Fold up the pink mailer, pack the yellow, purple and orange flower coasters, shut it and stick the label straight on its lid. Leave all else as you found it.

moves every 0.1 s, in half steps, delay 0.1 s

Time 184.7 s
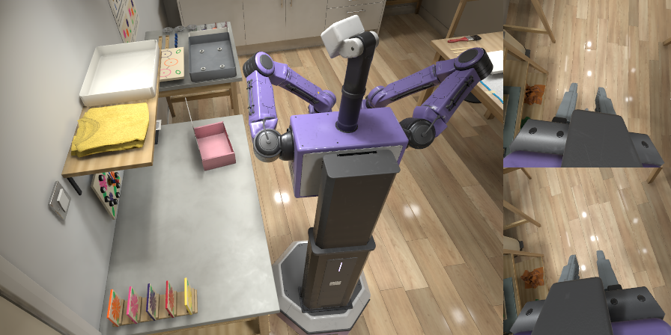C548 R618759561498582557600500503034e675661494 L562759559498582557600500503034e498663515

R496498499 B491501601
R490492490 L490494490 B497502595
B502502590
B504502587
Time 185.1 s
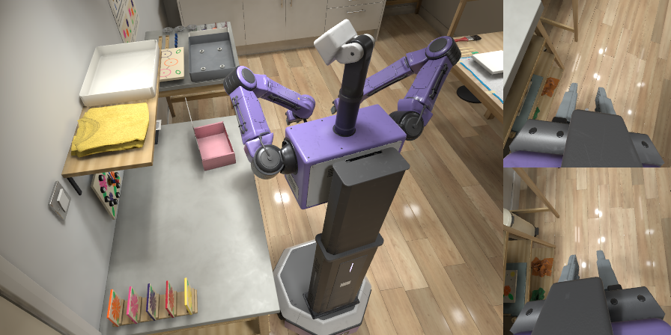C548 R584758567484582556596500528034e659660516 L531758551484582556596500528034e482663495

B504502586
B503501584
B502501583
B501501580
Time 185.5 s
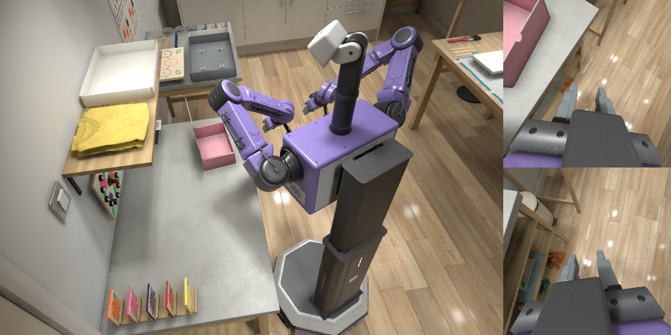C548 R552759570471582549586500550034e635660537 L503759541471582549587500550034e469663473

L502500499 B500501575
R503502503 B499501567
B499501560
L502498499 B499501552
